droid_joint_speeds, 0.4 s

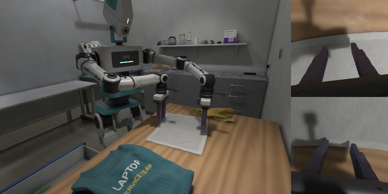R joints 72 -1 -89 85 -108 90 64, 389 80 859, 0 -1 -100, 36 -93 1, 51. L joints 82 20 -95 48 90 -79 -122, 612 200 860, 0 0 -100, 48 -88 0, 53. Torso joints 393. Base. Camera 1050 -559 1299, -75 59 -31, 62 78 -3

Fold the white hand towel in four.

[-0.07, -0.06, -0.10, -0.11, -0.06, -0.11, -0.20, 0.60, -0.11, -0.14, 0.02, -0.31, -0.02, 0.07, -0.28, 0.58, 0.000, 0.000, 0.000, 0.000]
